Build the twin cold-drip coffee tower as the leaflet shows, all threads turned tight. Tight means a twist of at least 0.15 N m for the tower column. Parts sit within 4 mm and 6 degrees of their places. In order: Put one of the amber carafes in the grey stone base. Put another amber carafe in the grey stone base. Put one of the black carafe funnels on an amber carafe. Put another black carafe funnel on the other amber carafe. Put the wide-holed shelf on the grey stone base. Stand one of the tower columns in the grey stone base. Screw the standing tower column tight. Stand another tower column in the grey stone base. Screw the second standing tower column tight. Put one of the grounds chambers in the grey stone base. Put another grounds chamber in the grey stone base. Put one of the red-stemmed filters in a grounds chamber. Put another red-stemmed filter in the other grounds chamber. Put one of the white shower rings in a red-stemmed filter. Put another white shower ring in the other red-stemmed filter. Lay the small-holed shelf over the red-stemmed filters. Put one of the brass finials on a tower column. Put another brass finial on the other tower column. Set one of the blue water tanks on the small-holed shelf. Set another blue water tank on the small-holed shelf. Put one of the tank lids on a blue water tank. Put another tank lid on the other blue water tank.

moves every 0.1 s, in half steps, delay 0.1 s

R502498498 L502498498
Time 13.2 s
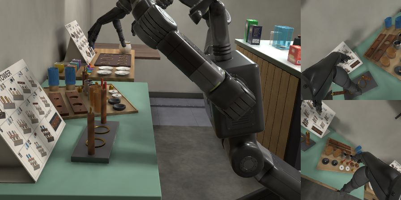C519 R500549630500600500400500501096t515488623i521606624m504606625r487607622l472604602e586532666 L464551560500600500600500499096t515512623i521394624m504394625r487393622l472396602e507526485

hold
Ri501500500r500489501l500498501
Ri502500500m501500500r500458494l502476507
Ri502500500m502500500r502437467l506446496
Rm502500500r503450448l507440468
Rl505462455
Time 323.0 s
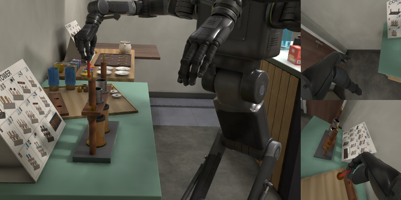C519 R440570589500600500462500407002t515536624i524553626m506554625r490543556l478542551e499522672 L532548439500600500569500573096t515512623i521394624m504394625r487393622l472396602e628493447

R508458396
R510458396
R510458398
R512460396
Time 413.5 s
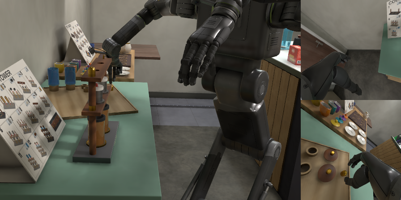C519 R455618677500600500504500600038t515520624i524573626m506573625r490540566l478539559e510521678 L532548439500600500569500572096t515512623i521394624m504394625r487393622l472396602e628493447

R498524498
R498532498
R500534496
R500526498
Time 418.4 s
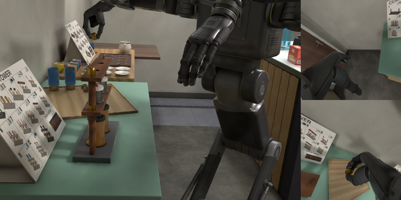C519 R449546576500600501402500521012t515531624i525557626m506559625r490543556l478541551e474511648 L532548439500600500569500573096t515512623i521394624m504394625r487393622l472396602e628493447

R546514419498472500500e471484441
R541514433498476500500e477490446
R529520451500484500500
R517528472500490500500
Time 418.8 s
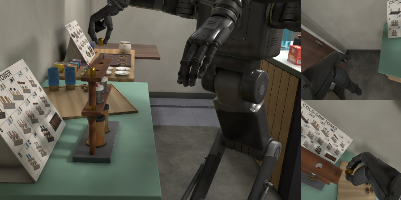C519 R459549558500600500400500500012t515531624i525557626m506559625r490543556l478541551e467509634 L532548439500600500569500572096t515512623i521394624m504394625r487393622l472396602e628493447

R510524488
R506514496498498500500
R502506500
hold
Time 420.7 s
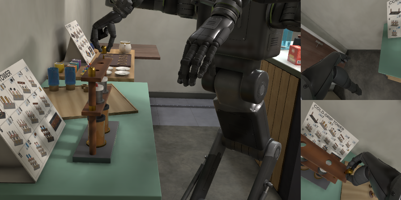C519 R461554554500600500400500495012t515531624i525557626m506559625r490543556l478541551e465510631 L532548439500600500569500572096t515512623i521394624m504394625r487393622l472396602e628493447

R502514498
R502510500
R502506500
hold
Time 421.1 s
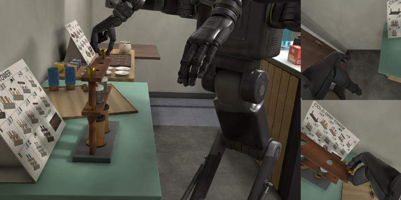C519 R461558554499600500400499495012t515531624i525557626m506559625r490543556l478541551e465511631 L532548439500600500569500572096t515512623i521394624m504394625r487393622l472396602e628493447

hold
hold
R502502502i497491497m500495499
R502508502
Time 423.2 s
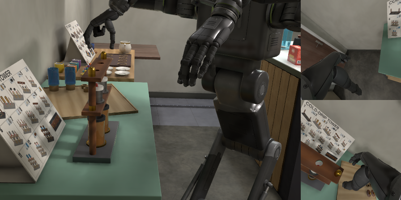C519 R456553562499600500400499499070t515504625i524589626m506588626r490540563l478539557e468511639 L532548439500600500569500572096t515512623i521394624m504394625r487393622l472396602e628493447

R456502597500510500500r500500502l500500502
R454504597500510500500r500500502
R456508595500510500500r500500502
R454514595500512502500l501500501e569512565
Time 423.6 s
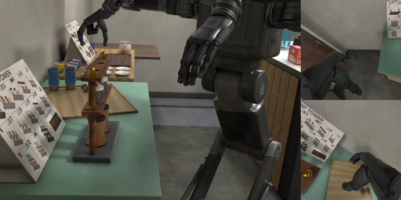C519 R446554583500600500400500505074t515502625i524591625m506591626r490540565l478539559e481514657 L532548439500600500569500572096t515512623i521394624m504394625r487393622l472396602e628493447

R454518595500510502500e565516555 Le500494502
R456520595500510500500
R456520593500510500500
R456524593502510500500
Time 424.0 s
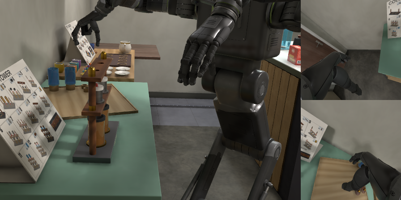C519 R436558604500600500401500513074t515502625i524591625m506591626r490540566l479539559e495516670 L532548439500600500569500572096t515512623i521394624m504394625r487393622l472396602e628492447

R456524591500510502500e544504523
R456524591500510502500e538510519
R456524593500510500500
R456528593500510500500
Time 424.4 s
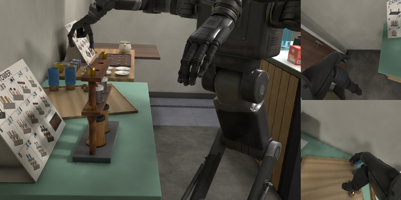C519 R426564624500600500402500520074t515502625i524591625m506591626r490540566l479539559e505517676 L532548439500600500569500572096t515512623i521394624m504394625r487393622l472396602e628492447

R458530589500510502500
R458534587502510502500
R458538587502510500500e500504500
R458544585500510500500e494508496
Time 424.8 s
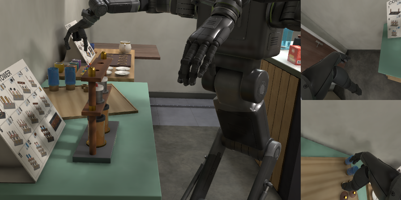C519 R416571644500600500404500527074t515502625i524591625m506591626r490540566l479539559e508517677 L532548439500600500569500572096t515512623i521394624m504394625r487393622l472396602e628492447

R460546581500510502500e488504494
R460550581500508502500e482504490
R461554577502508502500
R463550569500508502500
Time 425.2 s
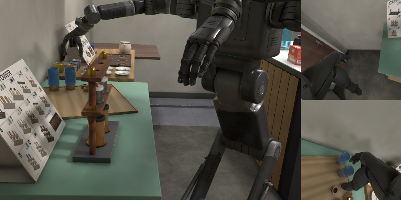C519 R407583662501600500406501534074t515502625i524591625m506591626r490540566l479539559e506518676 L532548439500600500569500573096t515512623i521394624m504394625r487393622l472396602e628492447

R471546557500506500500
R481540536502504502500
R488534518502504502500
R496524506
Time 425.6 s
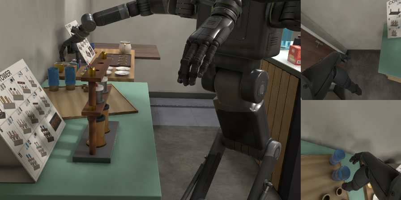C519 R401593674500600500407500537074t515502625i524591625m506591626r490540566l479539559e499518672 L532548439500600500569500572096t515512623i521394624m504394625r487393622l472396602e628492447

R500514500
hold
hold
hold
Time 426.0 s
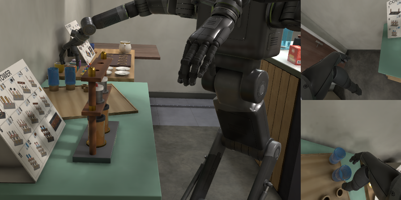C519 R401596674500600500408500538074t515502625i524591625m506591626r490540566l479539559e497518671 L532548439500600500569500573096t515512623i521394624m504394625r487393622l472396602e628492447

hold
R500498496
R500498494
hold
R500496496
hold
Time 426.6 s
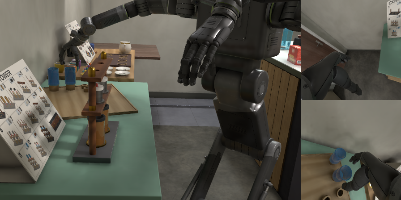C519 R401596674500600500408500538074t515502625i524591625m506591626r490540566l479539559e497518671 L532548439500600500569500572096t515512623i521394624m504394625r487393622l472396602e628492447

hold
R502514500
R502530500
R502538500
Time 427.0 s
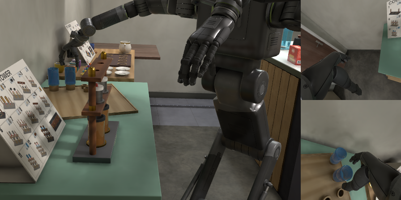C519 R401598674500600500408500538074t515502625i524591625m506591626r490540566l479539559e496518671 L532548439500600500569500572096t515512623i521394624m504394625r487393622l472396602e628492447

R502536498
R502526498
R502514498
R502504498
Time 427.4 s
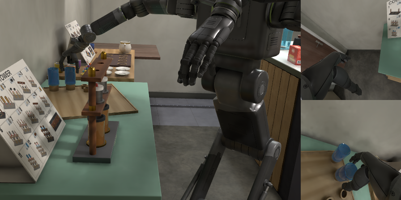C519 R401606674500600500408500538074t515502625i524591625m506591626r490540566l479539559e492518668 L532548439500600500569500572096t515512623i521394624m504394625r487393622l472396602e628492447

R502500500
hold
hold
Rt500502500i500497500m500497500
Rt500504500i500495500m500495500
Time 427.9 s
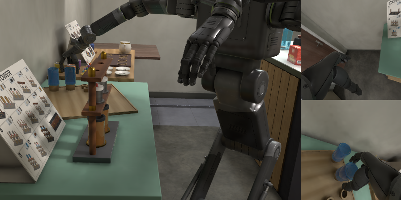C519 R401606674500600500408500538074t515502625i524591625m506591626r490540566l479539559e492518667 L532548439500600500569500573096t515512623i521394624m504394625r487393622l472396602e628492447

Rt500504500i500495500
Rt500504500i500495500m500495500
Rt500504500i500495500m500495500
Rt500504500i500495500m500495500
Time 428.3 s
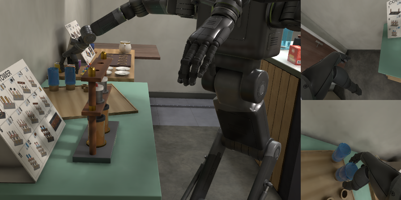C519 R401606674500600500408500538063t515506625i524584625m506585626r490540566l479539559e492518667 L532548439500600500569500572096t515512623i521394624m504394625r487393622l472396602e628492447

Rt500504500i500495500m500495500
Rt500504500i500495500m500495500
Rt500504500i500495500m500495500
Rt500504500i499500500m500494500
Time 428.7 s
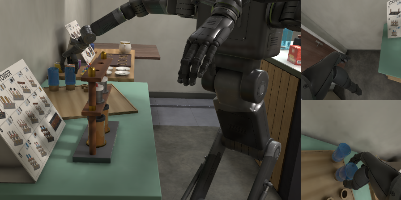C519 R401606674500600500408500538053t515511625i524579625m506579626r490540566l479539559e492518667 L532548439500600500569500572096t515512623i521394624m504394625r487393622l472396602e628492447

Ri500498500m500498499
Rt500513499i499494499m500495498r500500498l500500498
Rt501521497i499490498m500491497r500500497
Rt501522496i499489498m500490497r500500497l501500497
R502494498t501523496i499488498m500488497r500500497
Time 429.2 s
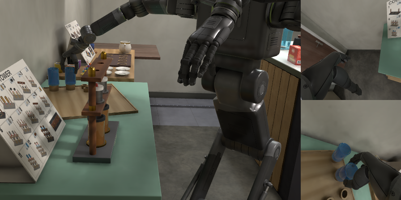C519 R401606674500600500408500538050t515513624i523577625m506577625r490540564l479539558e492518667 L532548439500600500569500572096t515512623i521394624m504394625r487393622l472396602e628492447

R502478498r500500497l501501498
R502458496r500500497l500500498
R506440490500498500500r500500497l500500498
R508430480
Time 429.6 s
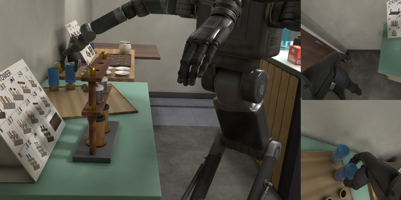C519 R401602674500600500408500538049t515513624i524577625m506577625r490540561l479540555e494518669 L532548439500600500569500572096t515512623i521394624m504394625r487393622l472396602e628492447

R515432462500494500500t502522496r500501497l500501498
R521436442500492500500
R527434425500490500500
R528432417498490500500r500501498l500501499
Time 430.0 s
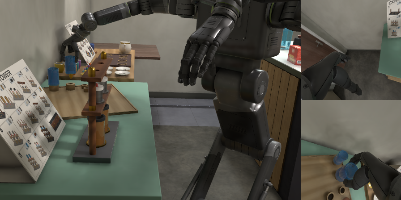C519 R404588666500600501406500534049t515513624i524577625m506577625r490541558l479540553e501517674 L532548439500600500569500573096t515512623i521394624m504394625r487393622l472396602e628492447

R530430415498488500500
R532430413500488498500
R532434413500488498500r499502499l500501499
R532436409500488498500e496504498
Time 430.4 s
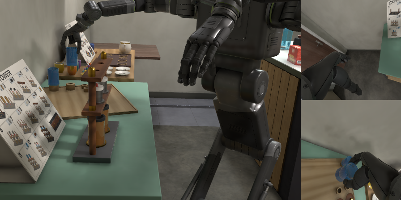C519 R410574649500600500404499527049t516513624i524577625m506577625r490542556l478541552e505515676 L532548439500600500569500572096t515512623i521394624m504394625r487393622l472396602e628492447

R532440409500488498500
R532444405498488500500
R532448403498486500500
R534452399500486498500
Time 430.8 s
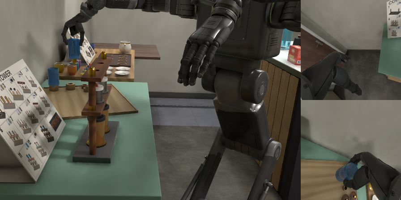C519 R417561630499600500402499518049t516513624i524577625m506577625r490543556l478542551e503515675 L532548439500600500569500572096t515512623i521394624m504394625r487393622l472396602e628492447

R536458399500486498500
R536462399500486500500
R536462399500486500500
R536462399500486498500
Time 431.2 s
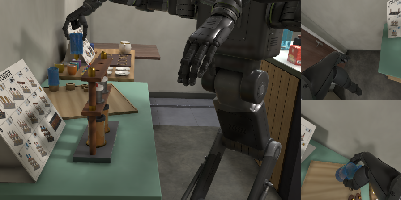C519 R424553608500600500400499508049t516513624i524577625m506577625r490543556l478542551e495514670 L532548439500600500569500572096t515512623i521394624m504394625r487393622l472396602e628492447

R538462399500486498500
R538462399500486500500
R536462399500488500500
R538462399498488500500t500522496
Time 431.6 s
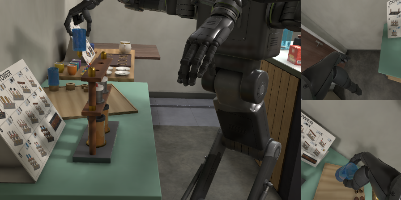C519 R432545587500600501400500498049t516513624i524577625m506577625r490543556l478542551e484513660 L532548439500600500569500572096t515512623i521394624m504394625r487393622l472396602e628492447

R538462397498486500500
R538464399500486500500e448480421
R538466399500486500500e452476413
R538470399500486500500e458476413
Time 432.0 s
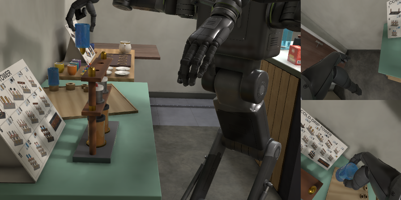C519 R440538565500600500401500488049t515513624i524577625m506577625r490543556l478542551e471511644 L532548439500600500569500573096t515512623i521394624m504394625r487393622l472396602e628492447

R540478399500486500500e464480409
R540478397500486500500e470476405
R540484397500486500500
R540490397498486500500
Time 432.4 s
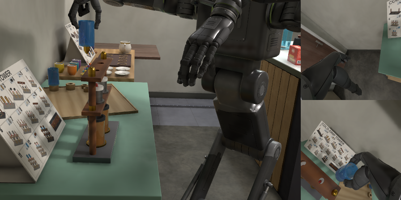C519 R448533543500600500403500477049t515513624i524577625m506577625r490543556l478542551e463506624 L532548439500600500569500573096t515512623i521394624m504394625r487393622l472396602e628492447

R540494399498486500500
R540496399498486500500
R534496411500488500500
R531500425500488500500
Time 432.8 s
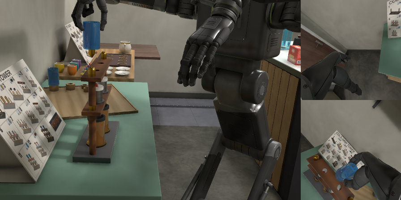C519 R456532520500600500405500467049t515513624i524577625m506577625r490543556l478542551e461503603 L532548439500600500569500572096t515512623i521394624m504394625r487393622l472396602e628492447

R521512450e505496452
R513522470498496500500
R506518488
R504512498
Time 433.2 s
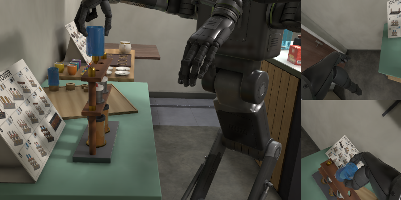C519 R461535508500600501407501462049t515513624i524577625m506577625r490543556l478542551e462503592 L532548439500600500569500572096t515512623i521394624m504394625r487393622l472396602e628492447

R502506502
hold
hold
hold
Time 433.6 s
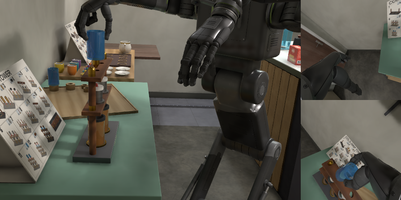C519 R461537507500600500408500462049t515513624i524577625m506577625r490543556l478542551e461504591 L532548439500600500569500573096t515512623i521394624m504394625r487393622l472396602e628492447

hold
hold
R502496506
hold
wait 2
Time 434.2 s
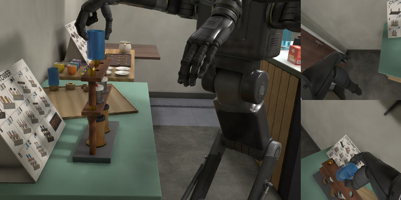C519 R461537508500600500408500462049t515513624i524577625m506577625r490543556l478542551e461504592 L532548439500600500569500572096t515512623i521394624m504394625r487393622l472396602e628492447

hold
hold
Rt502523496
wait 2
R500504504500498502500
R500512502
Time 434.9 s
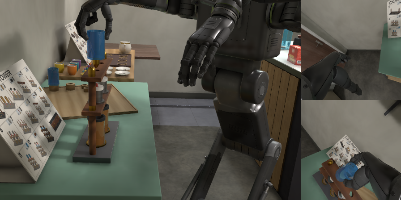C519 R461537508500600500408500462049t515513624i524577625m506577625r490543556l478542551e461504592 L532548439500600500569500572096t515512623i521394624m504394625r487393622l472396602e628492447

R500522502
R502526502
R502528502
R502528502
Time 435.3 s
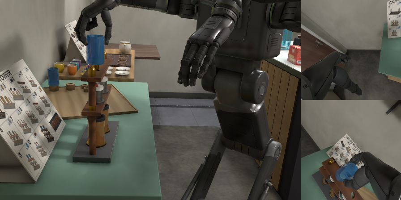C519 R461542508500600500408500461049t515513624i524577625m506577625r490543556l478542551e461506592 L532548439500600500569500572096t515512623i521394624m504394625r487393622l472396602e628492447

R502520502
R502512502
hold
R502500502
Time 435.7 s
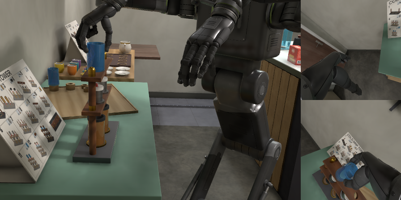C519 R461546508500600500408500461049t515513624i524577625m506577625r490543556l478542551e461509593 L532548439500600500569500572096t515512623i521394624m504394625r487393622l472396602e628492447

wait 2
Rt501511499i500494499m500495499
Rt500499500i500499500m500499500
Ri500501500m500501500
Rt500499500i500502500m500502500
Rt500499500i500502500m500502500
R502496502t500498500i500503500m500503500
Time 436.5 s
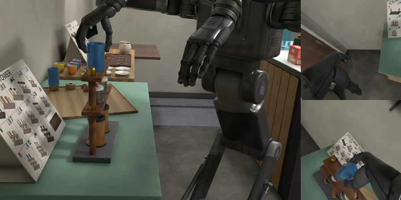C519 R461547508500600500408500461053t515511624i524579625m506579625r490543556l478542551e461509593 L532548439500600500569500572096t515512623i521394624m504394625r487393622l472396602e628492447

R500480502t500493500i500508500m500509500r500498504l501498502
R500462502t500491500i500511500m500511500l500499503
R500452504t500493500r500498507l501498506
R500452506t500497500r500500504l500499504e504472496
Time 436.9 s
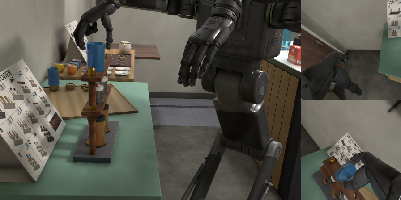C519 R461543508500600500408500461067t515505624i524587625m506587625r490541559l478541553e461508593 L532548439500600500569500572096t515512623i521394624m504394625r487393622l472396602e628492447

R496468516500502500500r500500504
R490490524l500500502
R487502528r500500502
R487506528r500500502
